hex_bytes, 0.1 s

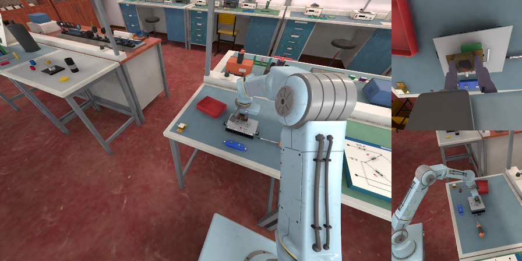R 218 511 563, 7 97 23, 93 1 -36, 28. Camera 599, 0 75 67, 100 0 0

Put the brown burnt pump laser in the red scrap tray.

88F6EC83A8508126D4B02
